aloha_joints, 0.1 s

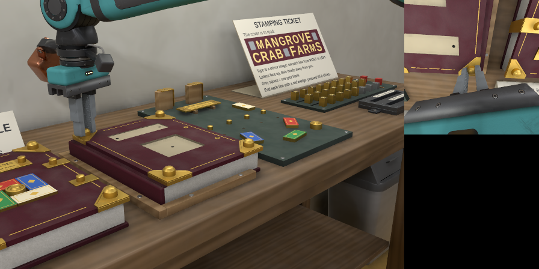R joints -22 22 79 0 79 7, 819 301 51, 0 0 -100, -26 97 0, 17. Base. Camera 78 704 315, 68 -65 -32, -69 -72 -1
[-0.378, 0.386, 1.381, 0.001, 1.371, 0.115, 0.15, 0.000, 0.000, 0.000]

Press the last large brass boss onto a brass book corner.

[-0.378, 0.384, 1.377, 0.000, 1.379, 0.115, 0.44, 0.000, 0.000, 0.000]
